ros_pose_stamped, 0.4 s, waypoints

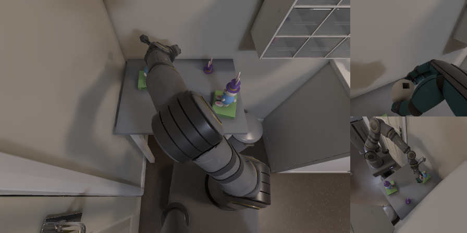R 521 282 137, 42 39 -82, 68 -73 0, 39, tips 13 11 105, 18 62 105, 4 62 106. Base. Camera 1 169 635, 44 7 -90, 15 -99 0
pose: {position: {x: 0.5209, y: 0.2819, z: 0.1372}, orientation: {x: -0.888, y: -0.349, z: -0.278, w: 0.109}}
gripper: {position: 0.0387}
thumb: {thumb_x: 0.0130, thumb_y: 0.0108, thumb_z: 0.1046}
index: {index_x: 0.0183, index_y: 0.0622, index_z: 0.1051}
middle: {middle_x: 0.0035, middle_y: 0.0620, middle_z: 0.1055}
base: {forward: 0.0000, left: 0.0000, turn_left: 0.000}

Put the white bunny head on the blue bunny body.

pose: {position: {x: 0.4932, y: 0.3396, z: 0.1914}, orientation: {x: -0.809, y: -0.507, z: -0.253, w: 0.158}}
gripper: {position: 0.0244}
thumb: {thumb_x: 0.0138, thumb_y: 0.0257, thumb_z: 0.1026}
index: {index_x: 0.0178, index_y: 0.0529, index_z: 0.1034}
middle: {middle_x: 0.0037, middle_y: 0.0557, middle_z: 0.1033}
